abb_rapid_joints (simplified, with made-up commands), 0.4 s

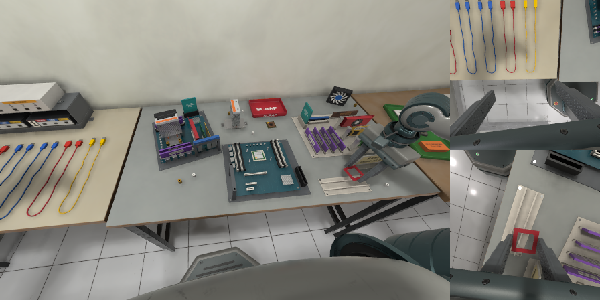R joints 96 100 -104 131 -96 85 -64, 333 -523 57, 0 0 -100, 100 9 0, 52. L joints -3 117 14 114 -62 89 -151, 425 490 307, 0 0 -100, 3 -100 0, 128. Torso joints 627. Base. Head -12 52. Camera 125 -16 565, 61 -12 -79, -20 -98 0
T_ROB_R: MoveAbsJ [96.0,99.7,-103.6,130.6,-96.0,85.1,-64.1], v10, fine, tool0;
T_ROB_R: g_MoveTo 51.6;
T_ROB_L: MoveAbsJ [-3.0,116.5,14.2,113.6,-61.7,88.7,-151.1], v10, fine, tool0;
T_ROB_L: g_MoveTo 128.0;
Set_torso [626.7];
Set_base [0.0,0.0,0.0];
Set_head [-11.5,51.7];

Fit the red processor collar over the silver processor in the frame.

T_ROB_R: MoveAbsJ [94.4,83.6,-102.3,134.1,-95.3,84.0,-40.9], v300, fine, tool0;
T_ROB_R: g_MoveTo 40.8;
T_ROB_L: MoveAbsJ [-2.8,116.4,14.2,113.7,-61.7,88.8,-151.1], v10, fine, tool0;
